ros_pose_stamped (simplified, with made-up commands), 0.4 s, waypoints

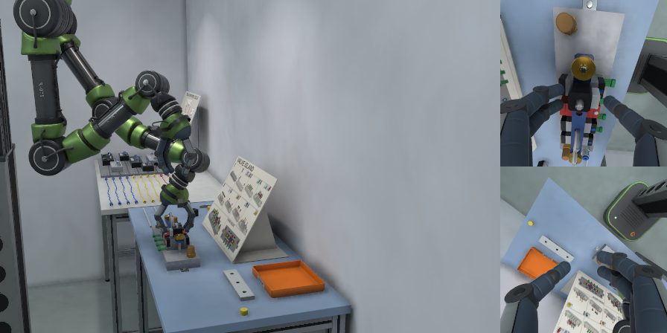R 398 -360 1144, 0 0 -100, -70 71 0, 35, tips 0 -26 146, 12 26 146, -12 26 147. L 427 -123 900, 2 12 -99, -100 0 -2, 53, tips 0 36 145, 12 -34 146, -12 -34 146. Base. Camera 174 -1782 1453, 29 94 -21, 96 -29 0
right_pose: {position: {x: 0.3984, y: -0.3605, z: 1.1444}, orientation: {x: -0.380, y: 0.925, z: 0.002, w: 0.000}}
right_gripper: {position: 0.0351}
right_thumb: {thumb_x: 0.0000, thumb_y: -0.0264, thumb_z: 0.1456}
right_index: {index_x: 0.0115, index_y: 0.0260, index_z: 0.1465}
right_middle: {middle_x: -0.0115, middle_y: 0.0255, middle_z: 0.1468}
left_pose: {position: {x: 0.4269, y: -0.1235, z: 0.9002}, orientation: {x: -0.706, y: 0.706, z: 0.033, w: 0.050}}
left_gripper: {position: 0.0530}
left_thumb: {thumb_x: 0.0000, thumb_y: 0.0356, thumb_z: 0.1451}
left_index: {index_x: 0.0115, index_y: -0.0344, index_z: 0.1465}
left_middle: {middle_x: -0.0115, middle_y: -0.0344, middle_z: 0.1462}
base: {forward: 0.0000, left: 0.0000, turn_left: 0.000}

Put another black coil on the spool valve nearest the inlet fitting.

right_pose: {position: {x: 0.3981, y: -0.3601, z: 1.1446}, orientation: {x: -0.380, y: 0.925, z: 0.001, w: 0.000}}
right_gripper: {position: 0.0354}
right_thumb: {thumb_x: 0.0000, thumb_y: -0.0263, thumb_z: 0.1457}
right_index: {index_x: 0.0115, index_y: 0.0258, index_z: 0.1472}
right_middle: {middle_x: -0.0115, middle_y: 0.0256, middle_z: 0.1468}
left_pose: {position: {x: 0.4287, y: -0.1136, z: 0.9413}, orientation: {x: -0.691, y: 0.711, z: -0.115, w: 0.061}}
left_gripper: {position: 0.0531}
left_thumb: {thumb_x: 0.0000, thumb_y: 0.0355, thumb_z: 0.1452}
left_middle: {middle_x: -0.0115, middle_y: -0.0343, middle_z: 0.1462}
